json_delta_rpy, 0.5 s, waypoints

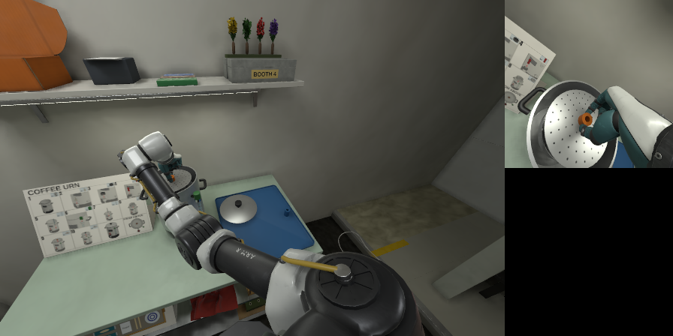R 681 -230 310, 0 0 -100, 88 -47 0, 11, tips 16 28 124, 15 63 125, 7 45 63, -10 43 56, -22 42 51. Base. Head -46 35. Camera 62 -66 747, 56 -59 -58, -72 -69 1

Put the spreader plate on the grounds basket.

{"arm": {"position": {"x": -1.3, "y": -0.2, "z": -11.0}, "rotation": {"roll": -0.3, "pitch": -0.3, "yaw": 0.0}, "grip": 0.00, "thumb": {"thumb_x": 1.8, "thumb_y": 15.8, "thumb_z": -4.9}, "index": {"index_x": 2.8, "index_y": -16.3, "index_z": -5.8}, "middle": {"middle_x": 0.0, "middle_y": 0.1, "middle_z": 0.0}, "ring": {"ring_x": -0.2, "ring_y": 0.3, "ring_z": -0.1}, "little": {"little_x": 0.6, "little_y": -0.7, "little_z": 0.2}}, "base": {"forward": 0.0, "left": -0.1, "turn_left": 0.0}, "head": {"pan": 0.1, "tilt": 0.0}}
